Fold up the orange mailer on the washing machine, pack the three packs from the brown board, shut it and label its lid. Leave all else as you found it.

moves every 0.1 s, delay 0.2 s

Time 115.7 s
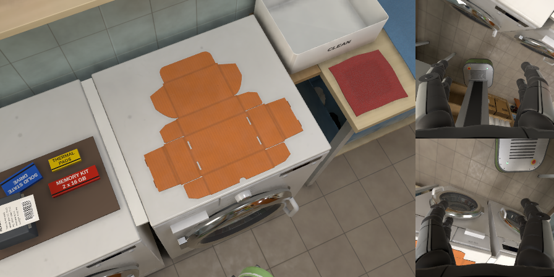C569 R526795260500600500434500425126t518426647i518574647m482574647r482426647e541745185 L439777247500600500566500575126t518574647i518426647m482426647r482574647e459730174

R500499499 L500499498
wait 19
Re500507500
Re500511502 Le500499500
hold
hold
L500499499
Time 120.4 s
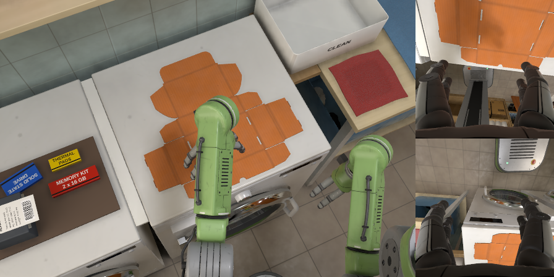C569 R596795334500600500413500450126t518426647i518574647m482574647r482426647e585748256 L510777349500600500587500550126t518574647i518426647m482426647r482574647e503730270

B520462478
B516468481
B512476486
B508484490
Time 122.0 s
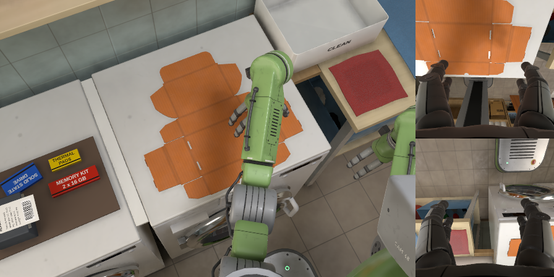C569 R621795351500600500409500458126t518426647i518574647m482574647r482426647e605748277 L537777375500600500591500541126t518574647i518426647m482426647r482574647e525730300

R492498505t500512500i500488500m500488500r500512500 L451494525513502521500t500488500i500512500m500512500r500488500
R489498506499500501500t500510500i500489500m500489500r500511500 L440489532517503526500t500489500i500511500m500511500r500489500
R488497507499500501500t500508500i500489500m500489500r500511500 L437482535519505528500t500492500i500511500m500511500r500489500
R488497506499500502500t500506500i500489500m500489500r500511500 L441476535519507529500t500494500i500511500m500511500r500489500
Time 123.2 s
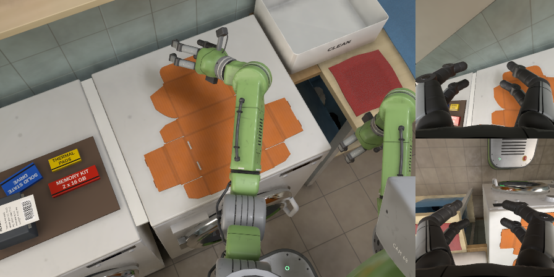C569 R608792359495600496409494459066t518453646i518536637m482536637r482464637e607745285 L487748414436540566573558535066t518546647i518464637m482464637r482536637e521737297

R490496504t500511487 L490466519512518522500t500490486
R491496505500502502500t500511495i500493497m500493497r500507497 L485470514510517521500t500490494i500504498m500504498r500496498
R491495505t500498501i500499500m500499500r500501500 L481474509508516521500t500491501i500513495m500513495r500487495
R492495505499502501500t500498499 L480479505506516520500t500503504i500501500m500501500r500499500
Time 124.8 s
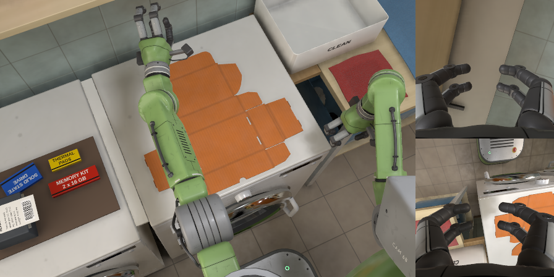C569 R597787367489599494406487467045t518470630i518530631m482530631r482470631e607741294 L467727422494495600521598506045t518530631i518469631m482469631r482530631e501714289

R490495505500502501500e499500508 L497531471481516514500e488498491
R489495505500501501500e498498508 L504533469479517514500e491502492
R488494505e498497507 L511536468478517513500e495504493
R485494504500500502500e498496507 L518539466476518513500e498506495
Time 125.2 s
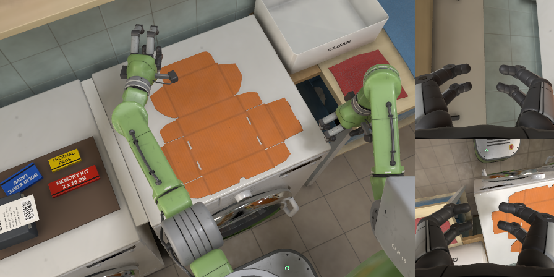C569 R593785369488599494406486470045t518470630i518530631m482530631r482470631e606740297 L465739410514520597499598480045t518530631i518469631m482469631r482530631e495714284

R483494504 L524539464475520514500e502509498
R481494503500499502500 L531538462474521514500e505509501
R479494501500498501500 L537537461473522515500e509501503
R476493500501497501500 L541534461473523517500e512497506
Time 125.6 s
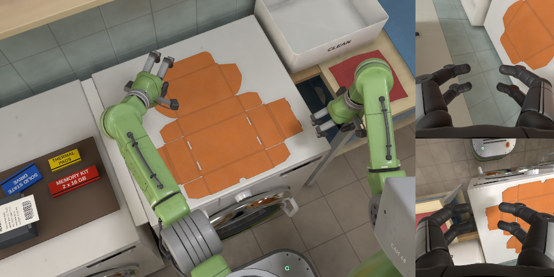C569 R586783371486599494406485470045t518470630i518530631m482530631r482470631e605739300 L473757396530555578472583452045t518530631i518469631m482469631r482530631e495716281

R474494499501496502500 L544531460473525519500e516497508
R472494498500496502500 L545529459474526521500e520499508
R470493496500495502500 L544522460475527523500e523498508
R471494494500495502500 L539517464478525523500e524501508
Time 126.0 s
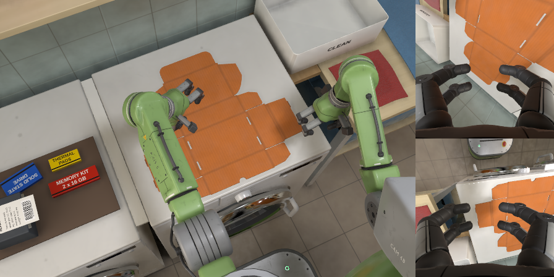C569 R576781371484599494408483465045t518470630i518530631m482530631r482470631e604738302 L490772378531586540437550440045t518530631i518469631m482469631r482530631e500717282

R476495494500496502500 L529510472483521519500e520502506
R484496496500497501500 L519505481489514513500
R492498497 L510501491495508507500
L504500497498503502500
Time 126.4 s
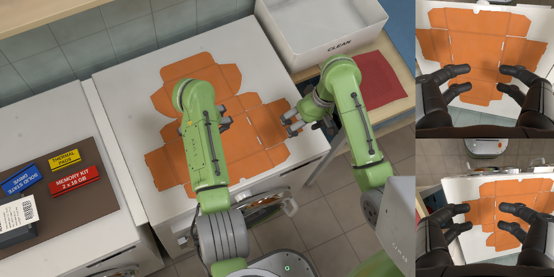C569 R564778369483598493410482460045t518470630i518530631m482530631r482470631e601736304 L502779364510599506411512455045t518530631i518469631m482469631r482530631e509718283

hold
R500499499
hold
hold
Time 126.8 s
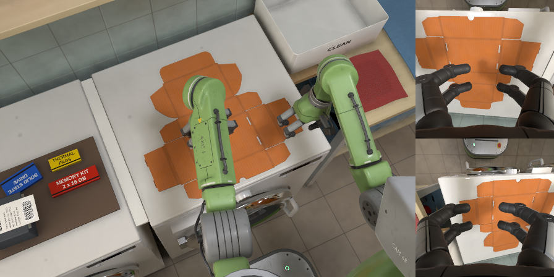C569 R563778369483598492411481459045t518470630i518530631m482530631r482470631e600736304 L503779363506600503409507458045t518530631i518469631m482469631r482530631e511717284

R501499498 L502499498
hold
L502500498
hold
R500499499 L500499499
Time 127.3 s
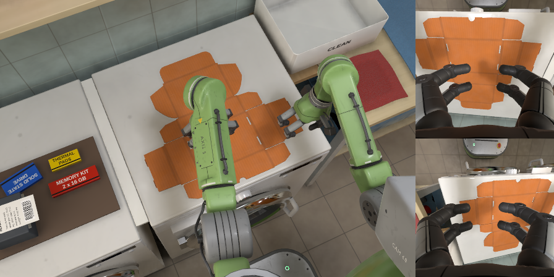C569 R563778369483598492411481459045t518470630i518530631m482530631r482470631e601736304 L504779362506600503409507459045t518530631i518469631m482469631r482530631e511717284

hold
R500502499e500502501 L500502499e500503501
R500509499e500509501 L500509499e500509501
R500516498e500516501 L500517499e500516501
R500522499e500521501 L500523499e500521501
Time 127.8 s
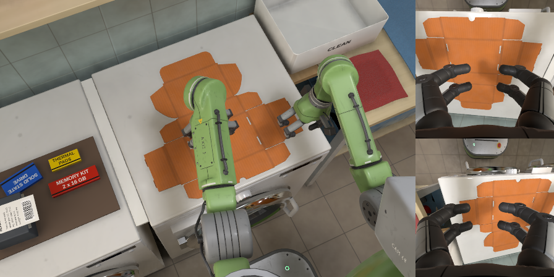C569 R563779369483598492411481459045t518470630i518530631m482530631r482470631e601736304 L504780362506600503409507459045t518530631i518469631m482469631r482530631e512718284

R500525499e500523501 L500524499e500523500
R500524499e500524501 L500524499e500523500
R500522499e500524501 L500523499e500523500
R500522499e500523501 L500522498e500524500
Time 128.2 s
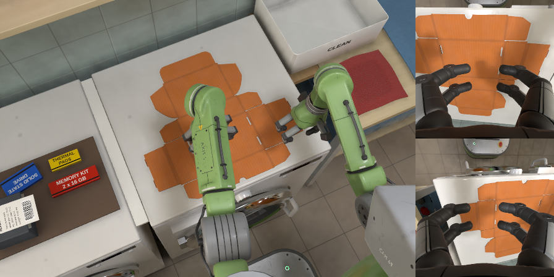C569 R563789369483598492411481459045t518470630i518530631m482530631r482470631e601744304 L504790362506600503409507459045t518530631i518469631m482469631r482530631e512726284

R500522499e500523501 L500521498e500523500
R500522499e500523501 L500522499e500523501
R500522499e500523501 L500522499e500523501
R500521499e500522501 L500520499e500522501
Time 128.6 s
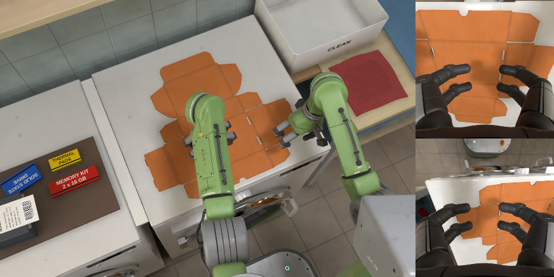C569 R563798369483598492411481459045t518470630i518530631m482530631r482470631e601754304 L504800362506600503409507459045t518530631i518469631m482469631r482530631e512735284

R500516499e500519501 L501516499e500519501
R500508499e500512502 L501509499e500512501
L500502499
hold
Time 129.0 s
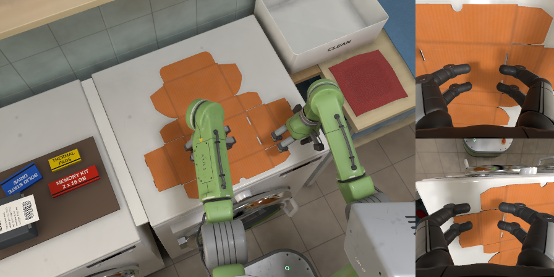C569 R563806369483598492411481459045t518470630i518530631m482530631r482470631e601763304 L504808362506600503409507459045t518530631i518469631m482469631r482530631e512745284

hold
hold
R500500499 L500501499
R500502498 L500506499500500501500
R500504496 L500512499499500502500
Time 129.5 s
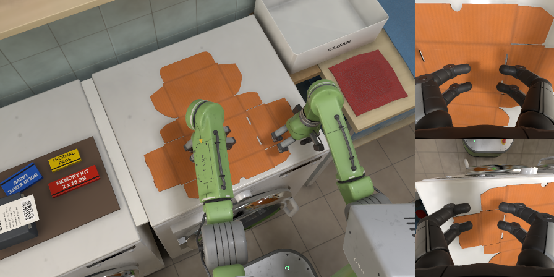C569 R563806369483598492411481459045t518470630i518530631m482530631r482470631e601764304 L504808362506600503409507459045t518530631i518469631m482469631r482530631e512746284

R500507494 L501518499499500503500
R499510493 L501522499499500503500
R499512493 L500522499499500502500
R499512493 L500518499
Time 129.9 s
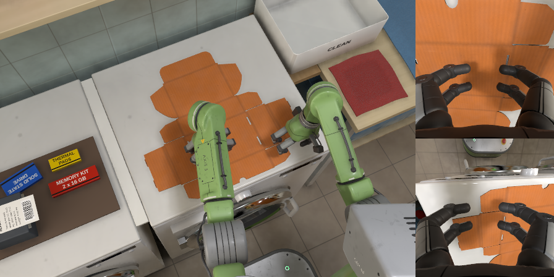C569 R563808368483598492411481459045t518470630i518530631m482530631r482470631e601765303 L504812362504600502409504459045t518530631i518469631m482469631r482530631e512747285

R499511493 L500514499500500501500
R499510493 L500512499
R499509495 L501513498r500501501
R499507497 L500514498t500500501
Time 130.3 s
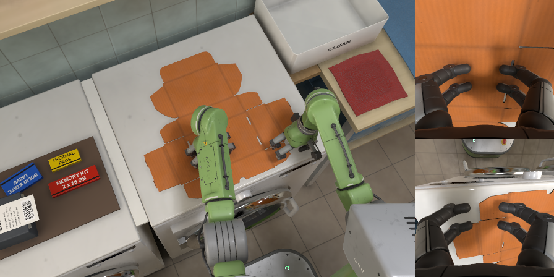C569 R563813365483598492411481459045t518470630i518530631m482530631r482470631e602768300 L504820363502600501409502459045t518530630i518469631m482469631r482530630e512750286

R498504500499500500500 L500515498
R499502501 Lt500500502r500501502
Li500500502
Lt500500503m500500502r500502503
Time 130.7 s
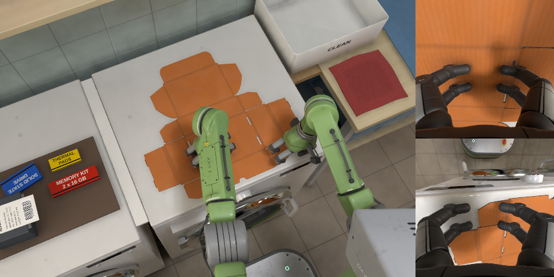C569 R563816363483598492411481459045t518470630i518530631m482530631r482470631e602769299 L504820363501600502409501459045t518531629i518469629m482469630r482530629e512750286

Li500500503
hold
Lt500500503r500502503
R498501503 Lt500499503m500499502r500502503
R497501504 Lt500499504i500499503r500502504
R498501503 L500515498m500499502
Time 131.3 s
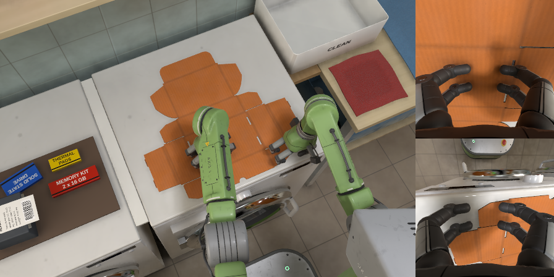C569 R563816363483598492411481459045t518470630i518530631m482530631r482470631e602769299 L504820363501600501409501459045t518531630i518470630m482470630r482530629e512750286

Li500499503m500499502
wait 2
R499503501 Lr500503503
R498505501
R497508501
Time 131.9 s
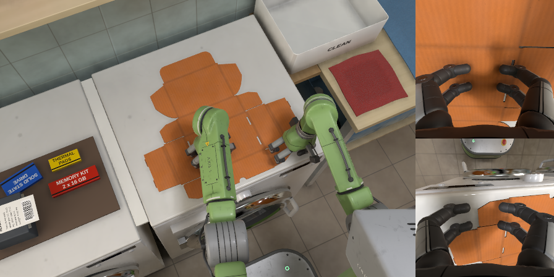C569 R562816364483598492411481459045t518470630i518530631m482530631r482470631e602769300 L504820363500600501409501459045t518530631i518470630m482470631r482530630e512750286

R496508500 Lr500504504
R495506499
R495504499 Lt500500503
R493503499
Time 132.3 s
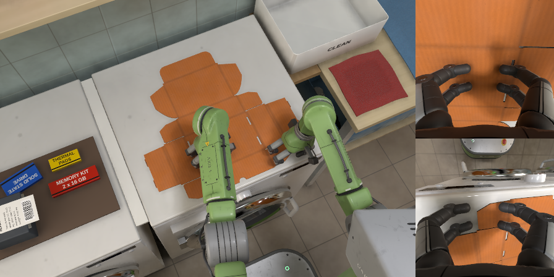C569 R562819363483598492411481459045t518470630i518530631m482530631r482470631e602770299 L504820363501600501409501459045t518530631i518470630m482470631r482530630e512750286

R492503498 Lm500498501r500504503
R492503498 Lr500505503
R493502498
R495501499499500501500 Li500498503
